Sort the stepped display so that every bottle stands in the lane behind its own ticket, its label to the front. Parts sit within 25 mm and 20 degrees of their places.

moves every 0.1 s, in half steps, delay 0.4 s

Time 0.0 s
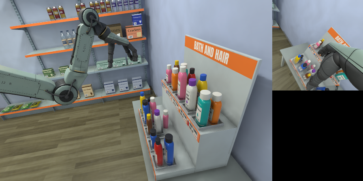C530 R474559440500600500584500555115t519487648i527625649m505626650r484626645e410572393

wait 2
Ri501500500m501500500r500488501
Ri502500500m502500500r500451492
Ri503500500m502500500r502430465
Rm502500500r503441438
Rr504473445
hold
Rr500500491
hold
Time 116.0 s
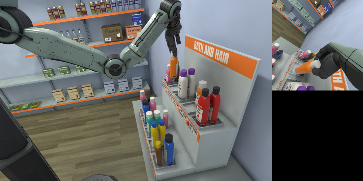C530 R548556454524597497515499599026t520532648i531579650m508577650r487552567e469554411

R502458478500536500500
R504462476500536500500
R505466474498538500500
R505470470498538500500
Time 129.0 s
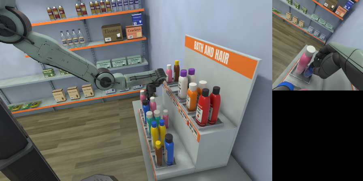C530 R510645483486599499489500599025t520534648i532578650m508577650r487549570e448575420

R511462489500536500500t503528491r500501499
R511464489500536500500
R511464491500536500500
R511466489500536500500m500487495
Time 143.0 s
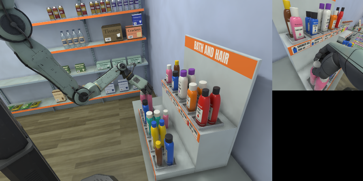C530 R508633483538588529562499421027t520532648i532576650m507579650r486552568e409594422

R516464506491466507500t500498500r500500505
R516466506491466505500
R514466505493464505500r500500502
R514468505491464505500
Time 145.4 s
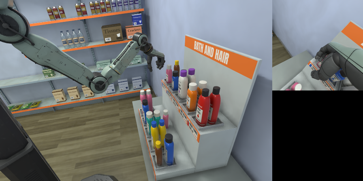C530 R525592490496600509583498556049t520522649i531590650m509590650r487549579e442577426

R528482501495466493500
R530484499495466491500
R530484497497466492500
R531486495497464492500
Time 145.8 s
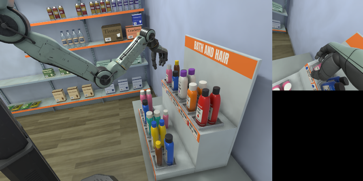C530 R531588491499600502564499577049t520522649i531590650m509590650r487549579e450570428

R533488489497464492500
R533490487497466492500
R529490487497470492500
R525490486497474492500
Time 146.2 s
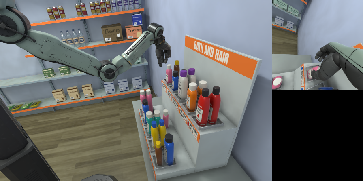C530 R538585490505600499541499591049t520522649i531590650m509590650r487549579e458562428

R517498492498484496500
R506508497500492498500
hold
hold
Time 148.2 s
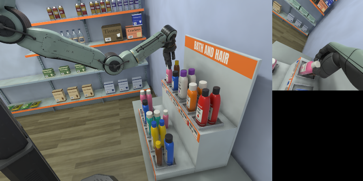C530 R547591487514599499512500599020t519536648i531575650m508574649r487549576e464555426

R498472500t505533487i496481493m499485493r500501497
R492466497t505531488i497482493m499486494r500501497
R475470487t504530489i497482494
R458482478500500502500r499501498
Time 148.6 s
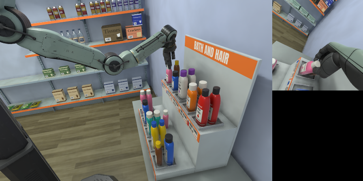C530 R547590487514599498512500599019t519536648i532575650m508574649r487549572e464555426

R445496470m500487495r499502499
R441508466t504529490i496483494
R443532462500500502500
R448556461t504527490m500488494
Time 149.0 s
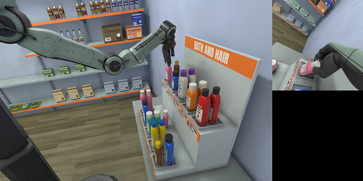C530 R544584485514599499512500599019t519536648i532575650m507574649r487550568e462559424

R454574459500500502500t504527491m500488495
R462584458
R466588458500500500500
R466588460t503528490
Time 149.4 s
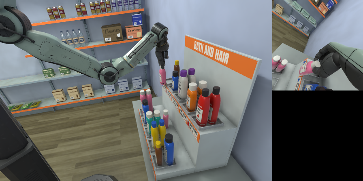C530 R532588477513599499512500599019t519536648i531575650m508574650r486552568e452572419

R468586463
R469582465
R475572471
R480556476
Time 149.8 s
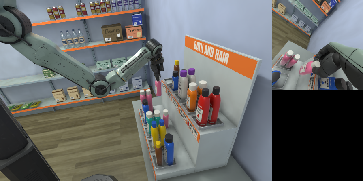C530 R523607468513599499512499599020t519536648i531575650m508574650r486552568e440583411

R487538485
R493522491
R496510496
hold
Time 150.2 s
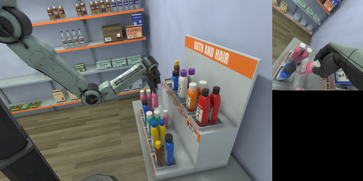C530 R517624461513599499512499599020t519536648i531575650m508574650r486552568e431589407

hold
R496506498
R493518493502500500500
R489538487
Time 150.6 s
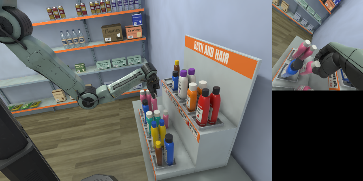C530 R516629459513599499512499599020t519536648i531575650m508574650r486552568e429590406

R486554482502500500500
R487560487504500500500
R491558493
R496550498
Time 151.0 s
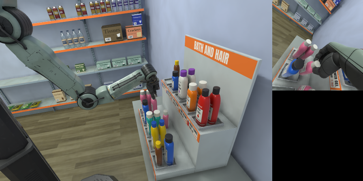C530 R515632458513599500512499599020t519536648i531575650m508574650r486552568e427591405

R500538500
R504524500
R506516501
R504506500
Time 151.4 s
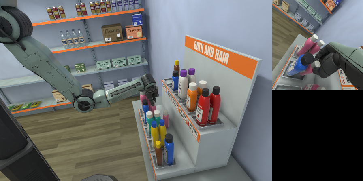C530 R513645455513599501512497599020t519536648i531575650m508574650r486552568e424593403

R500502500
hold
hold
Rt502514496i499491497m500494497
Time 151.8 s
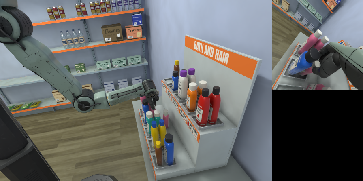C530 R514650456513599502512497599020t519536648i531575650m508574650r486552568e425592403

R500500500t501500500i500500501m500499500
Rt500499500i500501500m500501500
R500498500
R500488500t500500499i499501499m500501500
R500472496m500501500
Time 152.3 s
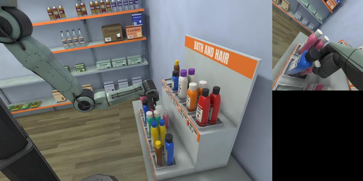C530 R514650456513599501512497599021t520535648i532576651m508574650r486552568e425592403

R500448482500504500500t500496500i500505500m500505500r500500501
R502432464500510500500t500492500i500509499m500509499r500498505
R504430440498514500500t500490501i500510500m500511500r500499506
R506436420498516500500t500490500i500510499m500511500r500499506
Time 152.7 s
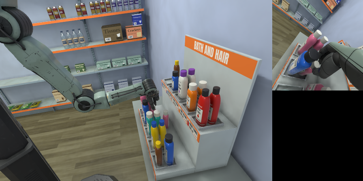C530 R514647455513599501512497599025t520533648i531578650m508576650r486552568e424592403

R509452404498518502500t500491500i500508500m500510500r501499506
R512468397498520502500t500495500m500506500r501498505
R515480393498520502500r500498504
R515486393498520502500r500499502
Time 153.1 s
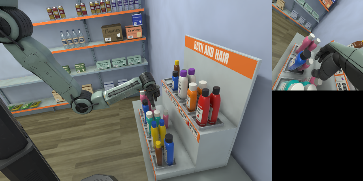C530 R515633443514599500521497598045t519523649i531588650m508588650r486551574e422593399

R515490391498518500500
R515494391498518500500
R515498391496520500500
R517500391496520502500
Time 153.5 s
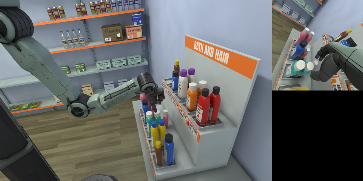C530 R518627420513599497536498593056t519518649i531593650m508593650r486548579e422594393

R517502393498518502500
R514504395498518500500
R513504409498516500500
R509506429498512500500
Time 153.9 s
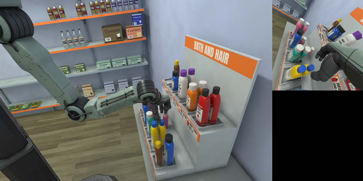C530 R521626396512599495549499587056t519518649i531593650m508593650r487548579e423593386

R506512456498508500500
R502514480498504500500
R500510496
hold
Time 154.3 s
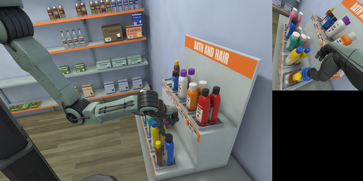C530 R524628376511599493558499581056t519518649i531593650m508593650r487548579e426591380

hold
hold
R500512500t500504500i500497500m500497500
R500526500t500507500i500493500m500493500
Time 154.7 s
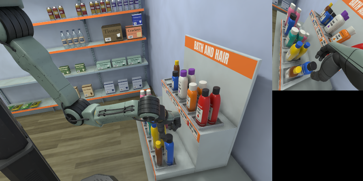C530 R525630373511599492560500580056t519518649i531593650m508593650r487548579e426591379

R500530500t500510500i500490500m500490500
R500526500t500511500i500489500m500489500
R500520500t500510500i500489500m500489500
R500512500t500509500i500495500m500495500
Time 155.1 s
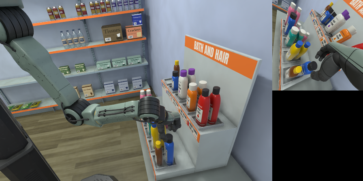C530 R525632373511599492560500580050t519522649i531590650m508590650r487548579e425591379

Rt500504499i499497499m500498499
R498504500t502519494i498491497m499492496r500500498
Rt504531489i498484495m499485494r500500496
Rt504535487i498482494m499483493
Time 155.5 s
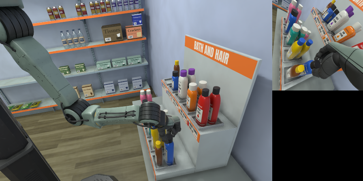C530 R525636373511599492560500580031t519530649i531580650m508580650r487548579e425591379

Rt504535487i497480494m499482493r500500496
Ri497480494r500500497
R500500502r500500497
R500492502t505535487r500501497
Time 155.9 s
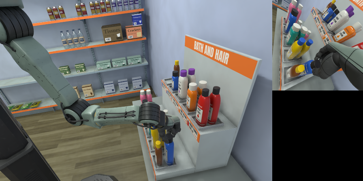C530 R525637373511599492560500580028t519533648i531580650m508579649r487548576e425592379

R500482502
R504466502t505534488i497481494m500484494r500501497
R507452509t504533488r500501497
R518442524498500498500
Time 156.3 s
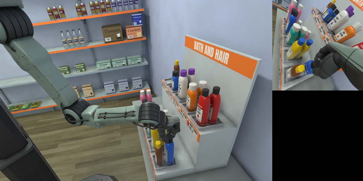C530 R525636373511599492560500580028t519533648i531580650m507579649r487549572e425592379

R530440541t504531489i498482495m500485494r500501498
R538438558500502498500r500502499
R541436568t503530490
R533436576500500498500i497483495m500486495
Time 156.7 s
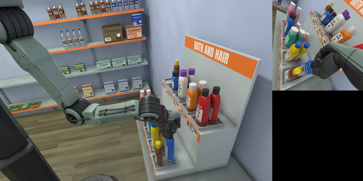C530 R527627376512599492560500580028t519532648i531580650m507579650r487550568e427591380

R520436580
R508438583t503528491m500487495
R499438586502500500500i498484495
R493442588502500502500t503527491
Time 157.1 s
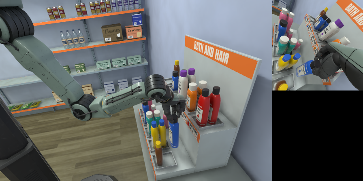C530 R535614390513599491560499580028t519532648i531580650m507579650r487552567e435587384

R491444590502498502500
R493442590
R493444588
R493446588502500502500
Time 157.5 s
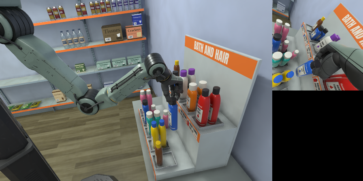C530 R535601409512599491561500580028t519532648i531580650m508579650r487552567e439585391

R495446590t503528491i498483495
R499446592
R501446593502500502500
R503448593
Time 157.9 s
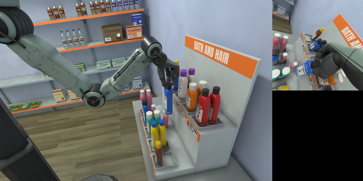C530 R534589429511599492560500580028t519532648i531580650m508579650r487552567e444582399

R505452591
R511454594
R517458594502500500500
R527466595
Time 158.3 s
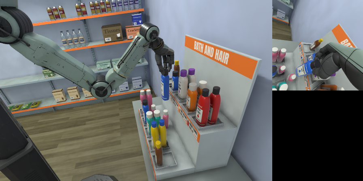C530 R534578450510599492560500580028t519532648i532580650m508579650r487552567e450576410

R537476592
R546486581
R548494567502500496500
R541500548
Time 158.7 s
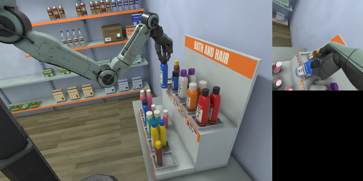C530 R537569471509599493560501580028t519532648i532580650m508579650r487552567e456566422

R529502533500498496500
R515508516
R504512502502500496500
R500508498
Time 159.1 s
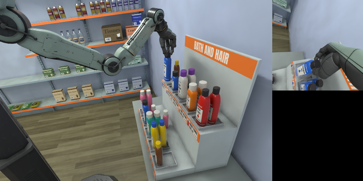C530 R547568486509599493560500580028t519532648i532580650m508579650r487552567e461556431

hold
R498498498
hold
hold
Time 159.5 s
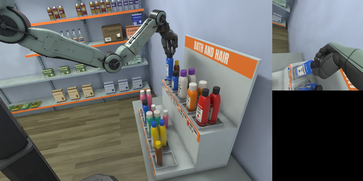C530 R549570489511599493560499580028t519532648i532580650m508579650r487552567e461555432

hold
R498514500498500500500
R498530500498500498500
R494530499
R492520499
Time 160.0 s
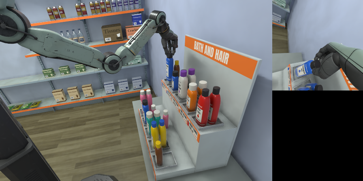C530 R549571488511599494560498580028t519532648i532580650m508579650r487552567e461556431

R492510497
hold
hold
hold
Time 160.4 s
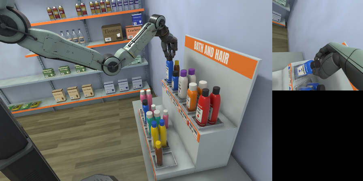C530 R548576488512599493560499580028t519532648i532580650m508579650r487552567e459559431

Rt502521494i497487496m500490496
Rt501507499i499496499m500496499
Rt500499500i500501500m500501500
R500500502
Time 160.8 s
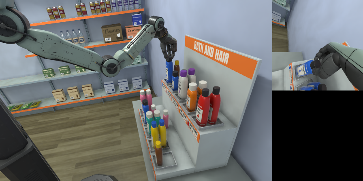C530 R548577488512599493560498580028t519532648i532580650m508579650r487552567e458560431

R500492502i500501500m500501500
R502482500t501500500i500501500m500501500
R504476498498496498500t500498500i500503500m500503500
R509478495496490496500t500494500i500506500m500507500r500498503
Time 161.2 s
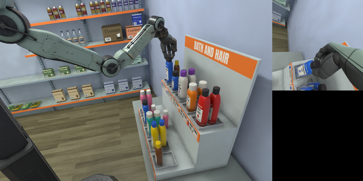C530 R548576488512599493560498580032t519530649i531581650m508580650r487552567e459560431

R515488493495480493500t500491500i500508500m500510500r500497507
R523494494493472491500i499507500r500497508
R528502499491468487500r500499507
R528508503493468487500t500499500r500500505
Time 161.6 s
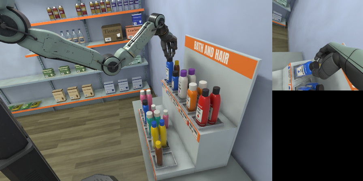C530 R549572488514599492557499582037t519528649i531585650m508584650r487552568e460557431

R525510507495468485500r500500504
R523512508495468485500
R521516510495472487500
R519516510497476488500
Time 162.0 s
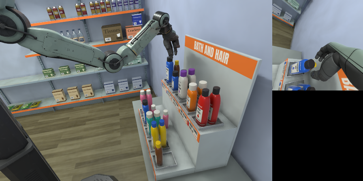C530 R555573487524597491536500593052t519521649i530591650m508591650r487549577e464553430

R514520505499484492500
R506520501
R500512500500498498500
hold
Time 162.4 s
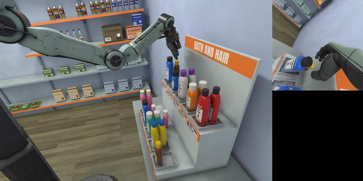C530 R560576490536593494515500599052t519521649i530592650m508592650r487549580e466550430

hold
hold
R500510502t500502500i500497500m500498500
R500520502t500505500i500494500m500494500
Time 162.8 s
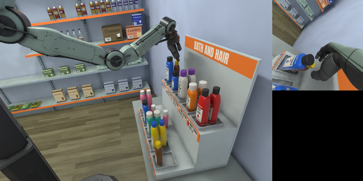C530 R561578490538593495512500599052t519521649i530592650m508592650r487549580e466551429

R500522502t500509500i500491500m500491500
R500520502t500511500i500490500m500490500
R500520500t500511500i500489500m500489500
R500518500t500510500i500489500m500489500
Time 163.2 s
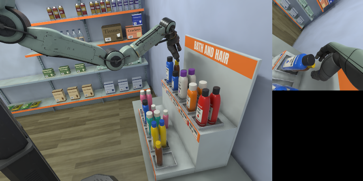C530 R561581490537593495512500599047t519522649i530589650m508589650r487549580e466551429

R500512500t500510500i500493500
R500506500t500498500i500498500m500494500
R498506500t502506498i499494498m500497498
R500506500500500502500t503521493i498488496m500491495r500500497
